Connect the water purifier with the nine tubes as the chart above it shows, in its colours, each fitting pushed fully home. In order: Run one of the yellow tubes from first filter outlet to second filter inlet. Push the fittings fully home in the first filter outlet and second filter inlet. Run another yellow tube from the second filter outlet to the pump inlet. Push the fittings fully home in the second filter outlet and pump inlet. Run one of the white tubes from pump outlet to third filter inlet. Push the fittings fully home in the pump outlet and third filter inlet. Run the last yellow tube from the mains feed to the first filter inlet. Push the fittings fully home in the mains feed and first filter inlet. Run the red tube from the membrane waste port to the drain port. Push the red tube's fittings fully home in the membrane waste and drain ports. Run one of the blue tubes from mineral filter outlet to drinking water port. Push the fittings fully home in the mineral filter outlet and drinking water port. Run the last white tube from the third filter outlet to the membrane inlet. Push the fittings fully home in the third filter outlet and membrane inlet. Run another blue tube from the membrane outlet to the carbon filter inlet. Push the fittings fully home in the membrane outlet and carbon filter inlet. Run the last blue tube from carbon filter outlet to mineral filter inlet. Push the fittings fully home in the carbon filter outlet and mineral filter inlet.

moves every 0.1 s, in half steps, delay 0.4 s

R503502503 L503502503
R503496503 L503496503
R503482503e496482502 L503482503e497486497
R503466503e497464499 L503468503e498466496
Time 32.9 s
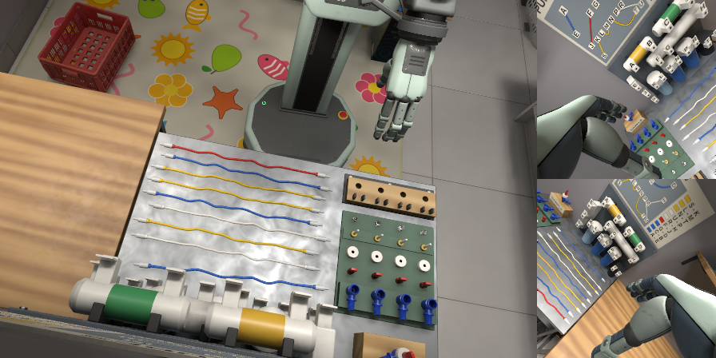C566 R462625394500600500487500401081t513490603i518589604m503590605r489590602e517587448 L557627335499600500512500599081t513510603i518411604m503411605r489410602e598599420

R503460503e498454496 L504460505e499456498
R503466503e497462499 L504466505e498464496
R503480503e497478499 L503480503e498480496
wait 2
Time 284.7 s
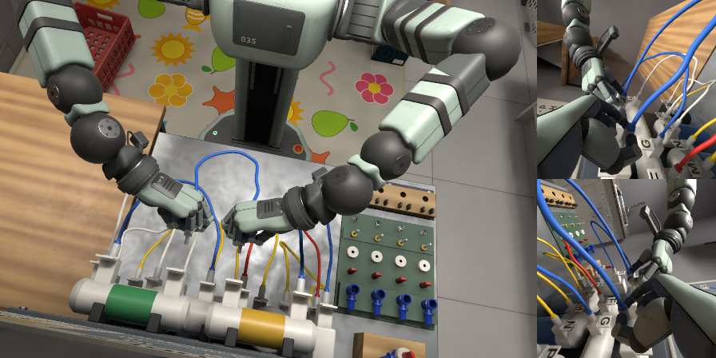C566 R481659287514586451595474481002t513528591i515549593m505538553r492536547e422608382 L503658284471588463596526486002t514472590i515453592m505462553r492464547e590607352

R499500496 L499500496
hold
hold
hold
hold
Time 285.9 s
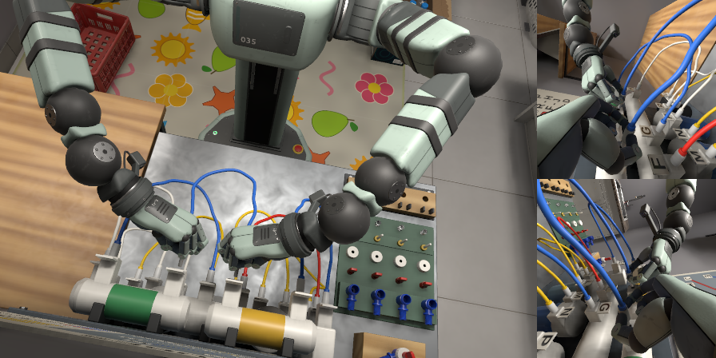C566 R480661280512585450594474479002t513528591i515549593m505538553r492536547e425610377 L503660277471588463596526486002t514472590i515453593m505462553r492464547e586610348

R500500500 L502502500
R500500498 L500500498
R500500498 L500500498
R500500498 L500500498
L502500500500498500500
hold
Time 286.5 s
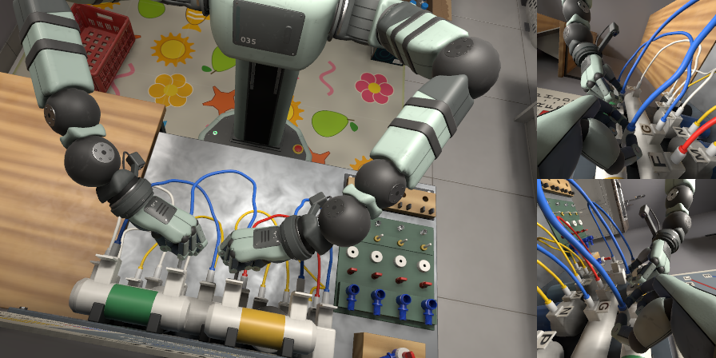C566 R479661280512585450594474479002t513528591i515549593m505538553r492536547e425610377 L503660276471588463596526486002t514472590i515453593m505462553r492464547e585611348

hold
hold
hold
hold
R500502502
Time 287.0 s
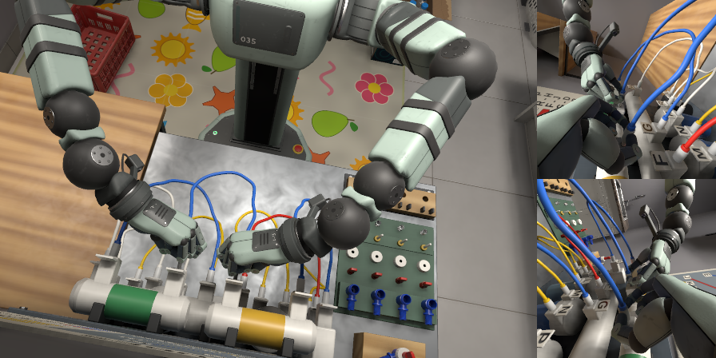C566 R479661279512585450594474479002t513528591i515549593m505538553r492536547e426611376 L502660275471589463596526487002t514472590i515453592m505462553r492464547e584611347

hold
R500500502
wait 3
R500502502 L502500502
R500504500 L502500498498498500500
R499504496 L503500495
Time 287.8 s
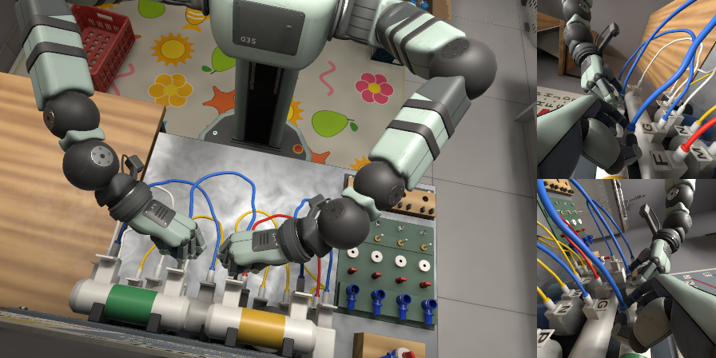C566 R479661279512585450594474479002t513528591i515549593m505538553r492536547e426611376 L502660275471589463596526487002t514472590i515453592m505462553r492464547e584611347

R497502492 L505502491
R494502491 L504502489
R494504489 L506502487
R494504491 L505502491
R495504497 L506502497
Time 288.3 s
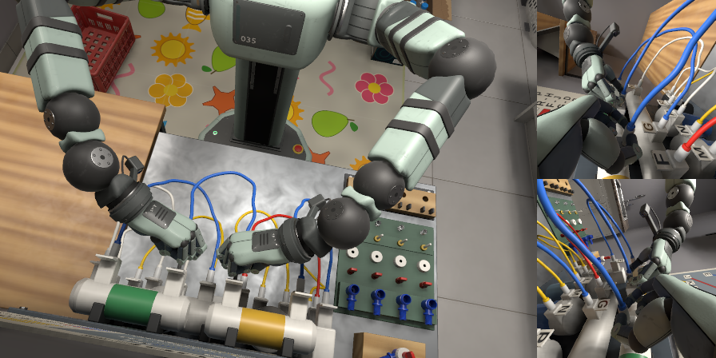C566 R479661278513585450594474479003t514528591i515549593m505538553r492536547e426611376 L502660275471588463596526487002t514472590i515453592m505462553r492464547e584611347

R498502502 L504502501
R499502506 L503502506
hold
hold
hold
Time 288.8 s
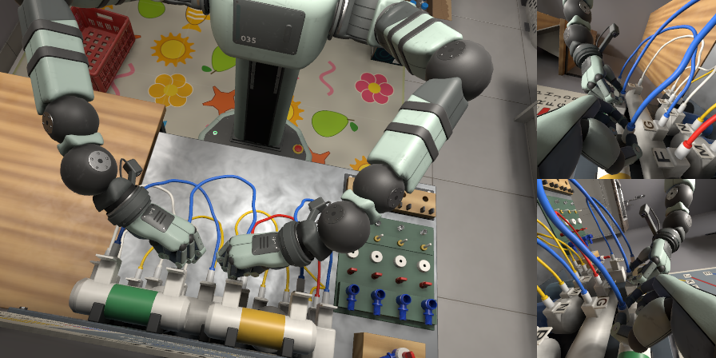C566 R479661277513585450594474480002t514528591i515549593m505538553r492536547e427612375 L502660273471588463596526487002t514472590i515452593m505462553r492464547e583612346

R501502506
hold
Rt502509496i502491495 Lt502492497i502509495
Rt501500500i500499500 Lt501500500i500501500
Rt500499500i500501500 Lt500501500i500499500
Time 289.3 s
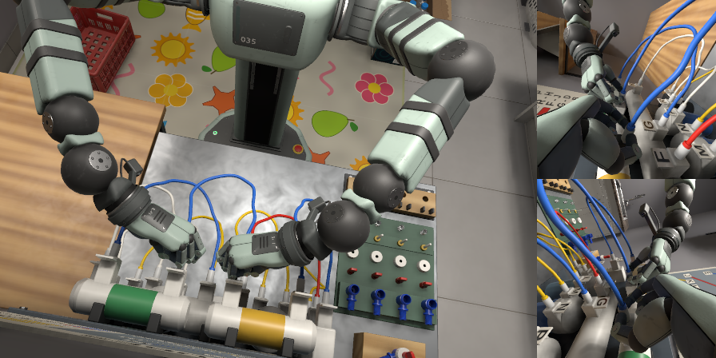C566 R479661277513585449594474479002t514528591i515549593m505538553r492536547e427611375 L502660274471588463596526487002t514472590i515452593m505462553r492464547e583611347

Rt500499500
Rt500499500i500501500 Lt500501499i500499499
Ri500501500
Rt500495500i499505499 Lt500505501i499495499
Rt500495500i499506499m500499504r500499504 Lt500505500i499493499m500501504r500501504
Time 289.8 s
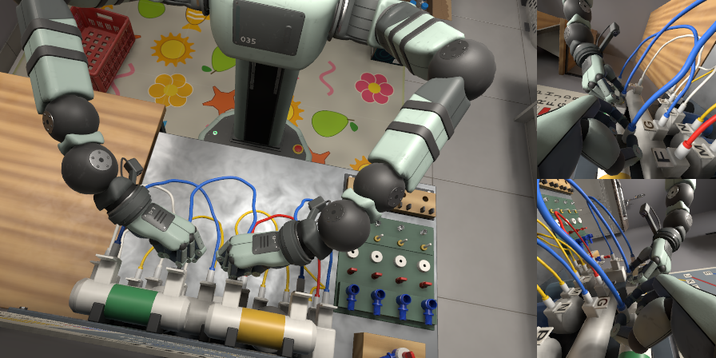C566 R479661277512585450594474479004t514527591i515550593m505538553r492536547e426611375 L502660274471588462596526487004t514473590i515451593m505462553r492464547e584611347

Rt501497500i500504499m500500505r500498505 Lt501503500m500500505r500501505
Rt501500500i500501500m500500505r500498506 Lt501500500i500499500m500500505r500500505
R502502510500498500500t500502500i500499500m500500505r500499504 L502500512496500501500t501498500m500500505r500501505
R503502518t500502500m500500504r500500503 L503500520494502501500m500501504r500501504
R506502523500496500500m500500503e505526479 L504502526492502501500m500501503
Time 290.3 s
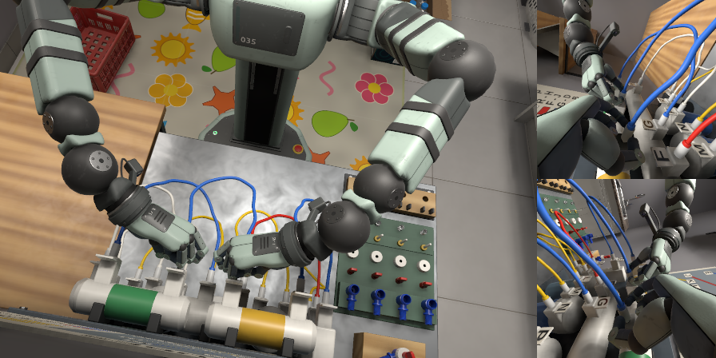C566 R479661277512585450594474479011t514522591i514555592m505537555r492535549e426611375 L503660273471588463596526487011t513478590i514445592m505463555r492465549e584611347

R508502525500496500500m500500502 L503500528490500502500
R506504521500496500500r500500501 L502500524492500501500
hold
hold
hold
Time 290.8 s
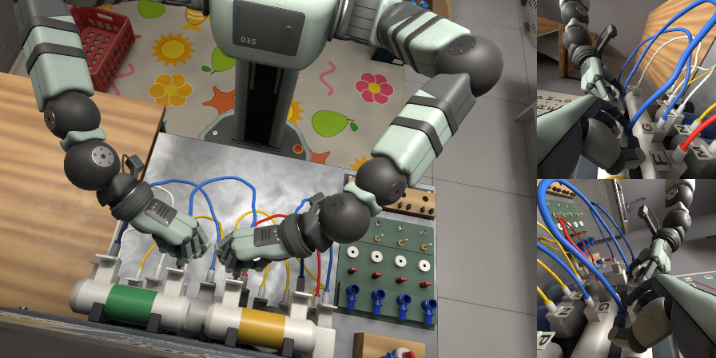C566 R480661280514585450595474481009t514524591i514555592m505537561r492534555e425611376 L503660276470586459596526485009t515476590i515445592m505464562r492466555e586610348

hold
Rt500503500i500496500 Lt500498501i500504500
R501498506500502500500t500504500i501495500 L503500506t500496501i501505500
Ri501494500 Lt500496500i501505500
Ri501494500 Li501505500
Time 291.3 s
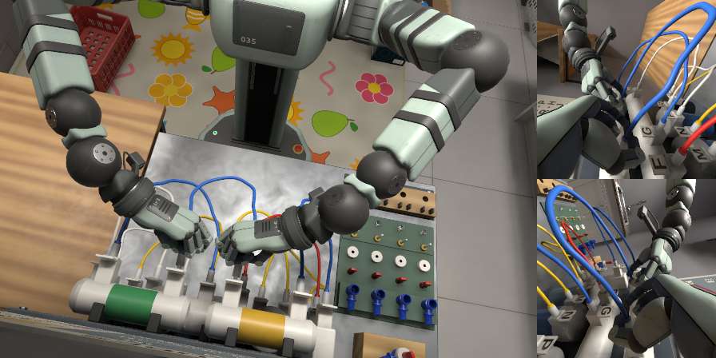C566 R480662281514586450595474483009t514525591i514555592m505537562r492534556e424611377 L503660278470585457595526484009t515476590i515445592m505464562r492466555e588609349

Rt500502499i500494499 Lt500498500i500505500
Rt500502499i500494499 Li500505500
Rt500504499i501495499 Lt500497500i501505500
Ri501495499 Lt500496500i501505499
R498502498t500505500 L500502498t500495499i501506498
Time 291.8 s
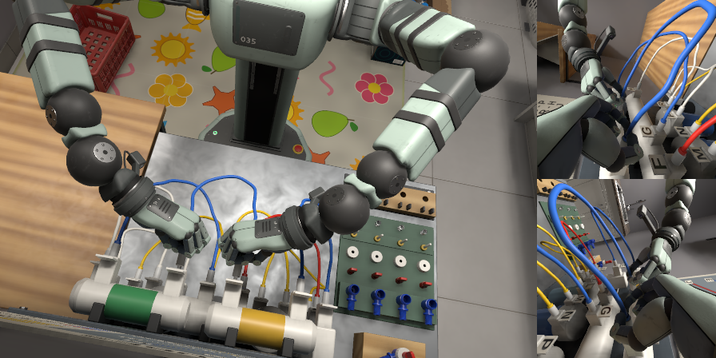C566 R480661281514586450595474482002t514528591i516547592m505537562r492534556e424611377 L503660278470585457595526484002t515472590i516451592m505464562r492466555e588609350

R497502492t500503498i500497498 L499502492t500499499i500502499
Rt501509495i502492495m500500498r500500498 Lt500494497i501506496
Rt501514492i502487491m500500497 Lt501489494i502511493m500500498r500500498
Rt501516492i503486491r500500497 L501502496500500500500t501485492i503514490m500500497
Rm500500497 Lr500500498
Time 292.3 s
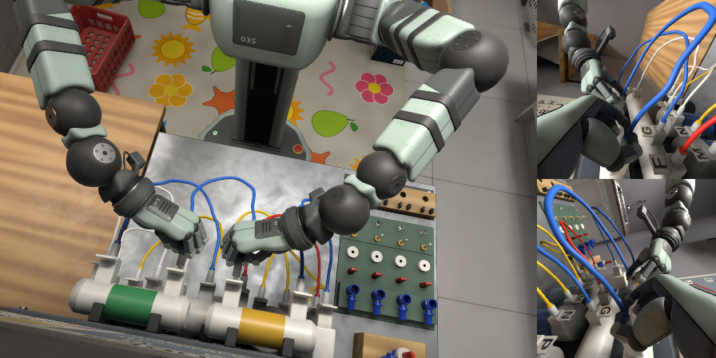C566 R480661281514586450595474482000t515529592i516544593m505537562r492534556e424611377 L503660278470585457595526484000t515471591i516455593m505464562r492466555e588609349

Rt501515492i502487491r500500498 Lm500500497r500500498
Rm500500497r500500498 L501502496r500500498
R501502496r500500498 L501502494m500500497r500500498
R501504494i502487491m500500497r500500498 L501502492r500500498
R501504492r500500498 L500502488m500500497r500500498
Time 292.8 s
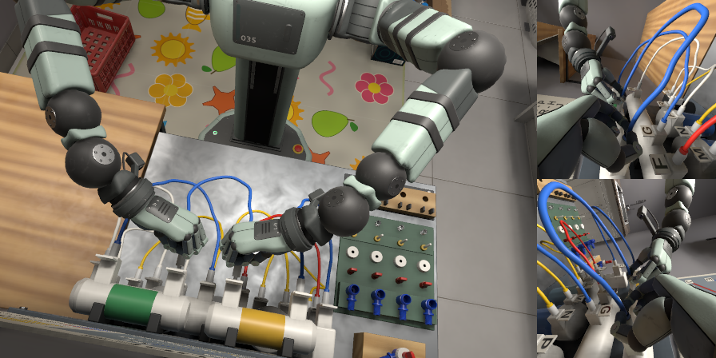C566 R480661281514586450595474482000t515529591i516543591m506537558r492534552e425612376 L503660277470585457595526484000t515470590i516456592m505464559r492466553e587610349

R498504488m500500498r500501498 L499502484r500500498
R497502482m500500498r500501498 L501502482i503513492r500499498
R494504479m500501498 L502504477m500499499
R494504479r500501499 L502504477m500499499r500499499
R492504477r500501499 L502504475m500499499r500499499
Ri502487492r500501499 Lm500499499
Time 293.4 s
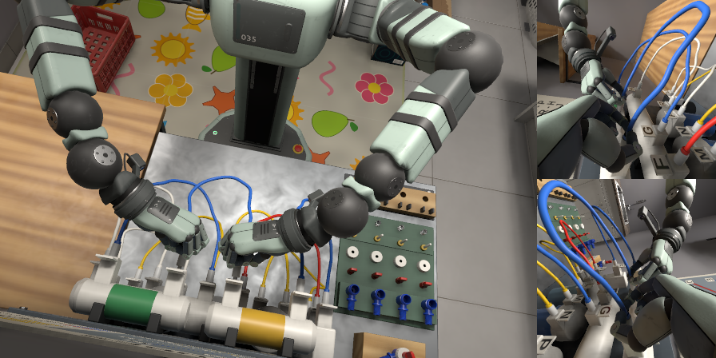C566 R481662280514586450595474482000t515529590i516543591m506537555r492534549e426612375 L502660277470585457595526484000t516470590i516456591m505464555r492466549e586610348

hold
hold
R493506485 L503508483
R494508489 L504510489
R494508487 L504510487
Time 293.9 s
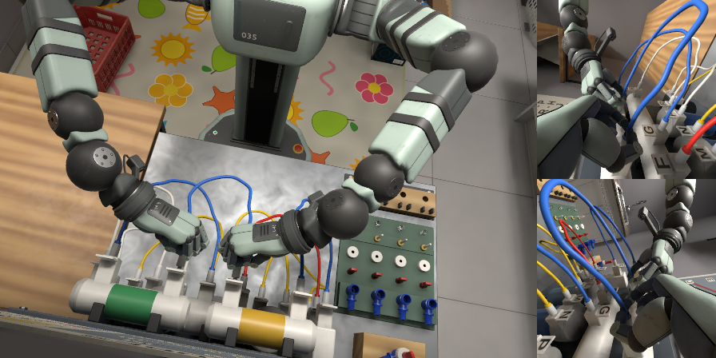C566 R481661280514586450595474483000t516529589i517543590m506538553r492536547e427613374 L502660277470585457595525483000t516470589i516456591m505462553r492464547e584611347

R493504483 L501506484
R493504481 L501504482
R492506479 L501506482
R492504479
R492502479 L503504483
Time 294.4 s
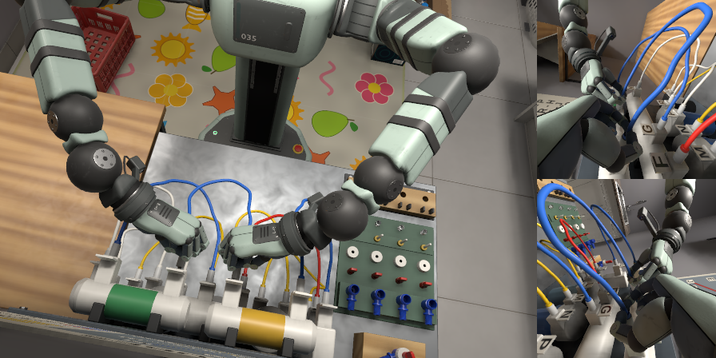C566 R481662280514586450595474483000t516529589i517543590m506538553r492536547e426613374 L502661276470585457595526484000t516470590i516456591m505462553r492464547e585611347

hold
R492504479 L503506483
hold
R496506487
hold
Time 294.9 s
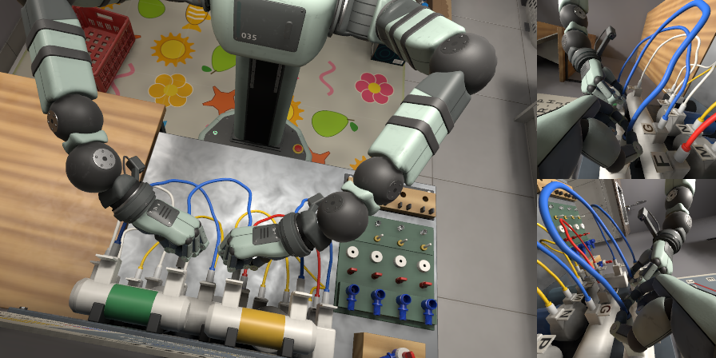C566 R481662280514586450595474483000t516529589i517543590m506538553r492536547e427614374 L502660276470585457595526483000t516470590i516456591m505462553r492464547e584612347

hold
R497506492 L504506489
R498504498 L504504497
R501504506 L505504503
R502502512 L506504511
R503502518 L507502515
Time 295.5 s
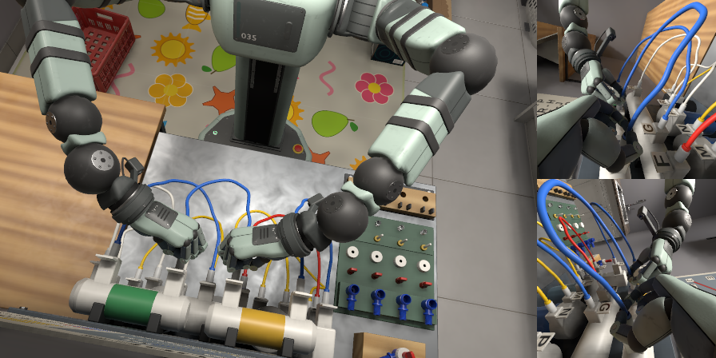C566 R480662279514585450595474483000t515529589i517543590m506538553r492536547e427614373 L502660276470585457595526483000t516470589i516456591m505462553r492464547e584611347

R503502520 L505502517
R505500517 L505502517
R505500515 Li503514491
hold
hold
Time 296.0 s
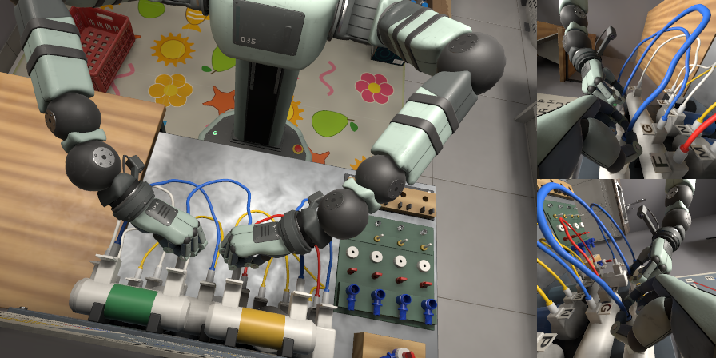C566 R480662280514585450595474482000t515529590i516543591m506538553r492536547e425612376 L502660277470585457595526484000t515470590i516455592m505462553r492464547e587609349

Rt501513493i502489492m500500501r500500501 Lt501488493i503511492m500500501
Rt500504497i500500497m500499504r500499504 Lt500497498i501501497m500501504r500501503
Rt499494500i498512500m500500506 Lt499507500i499489499m500502505r500502507
Rt499490501i498516500m500499508r500498506 Lt499511500i498486499m500501505r500501506
Rt500488502i498515501r500499506 Lt500513501i498486501m500500505r500501505
Rt500493500i499507500 Lt500507500i499493500m500500505
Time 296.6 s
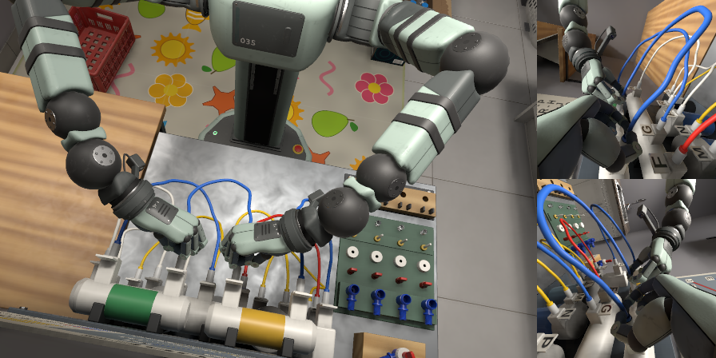C566 R480662280514585450595474482000t515529591i516544592m506538553r492536547e424611377 L503660277470585457595526484000t515470590i516455592m505462553r492464547e588608350

Rt500498499r500500502 Lt500502500i500498500
Li500499500
R501496508 L501496508
R499484518500502500500 L507482517500498500500
R496470537500508502500 L518468535500492498500
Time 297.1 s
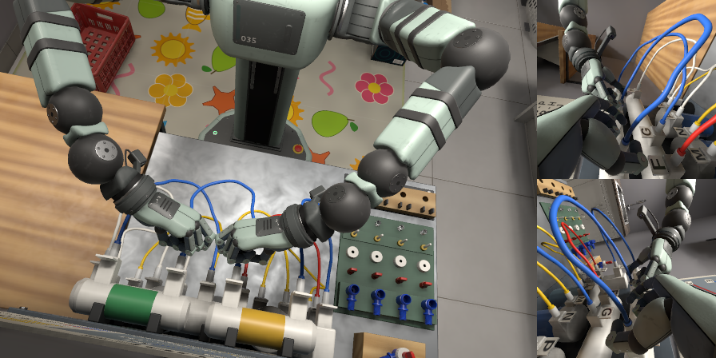C566 R481662282514585450595474482017t514518591i514560591m506536562r492534555e424611377 L503660279470585457595526484017t514482591i514441591m505464561r492466555e588609350

R490458561501516504500 L532458557499484496500
R486460586501524504500 L546460577499476496500e537470540
R479472601503528506500 L560470589499472494500e547474549
R471490604503530506500 L570490590501468494500
R464508597503532506500e473496553 L576510578503468493500
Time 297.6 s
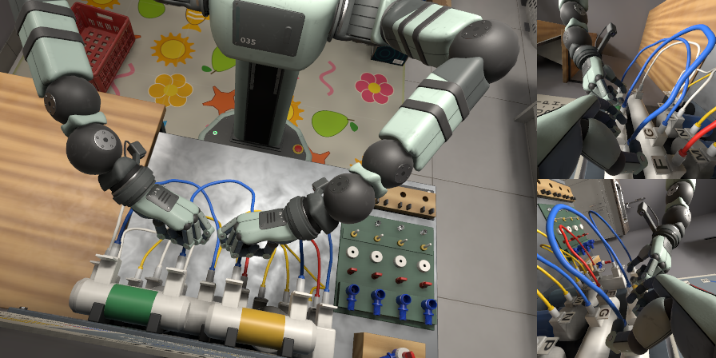C566 R480658286512586450594475479017t514519590i514560591m506537562r492534556e423609380 L505656282472585456596525488017t514481590i514440591m505464562r492466555e590606352

R454528587503532506500e471508543 L580532564503468493500
R446546576503532506500 L582550551501468494500
R440560567503532506500 L584562541501468494500
R439566557503530506500 L585568532503470493500e534534496
R435572549503530506500 L584572526503470493500e536546486
